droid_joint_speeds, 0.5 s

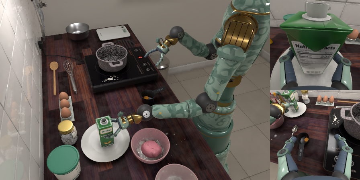R joints 19 -8 -39 111 20 -75 76, 355 153 183, 41 71 -57, 87 -50 0, 76, tips 0 -44 96, 0 44 97. L joints 3 18 32 80 -24 -20 130, 380 532 78, 67 70 -24, 72 -69 0, 48, tips 0 28 96, 0 -31 97. Torso joints 507. Camera 44 940 773, 33 -65 -68, -89 -45 0

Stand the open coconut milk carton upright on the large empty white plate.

[0.00, 0.00, 0.00, 0.00, 0.00, 0.00, 0.00, 0.08, 0.000, 0.000, 0.000, 0.000, 0.000, 0.000, 0.01, -0.02, 0.02, -0.04, -0.02, 0.04, 0.00, 0.60, 0.000, 0.000, 0.000, 0.000, 0.000, 0.000, 0.000]
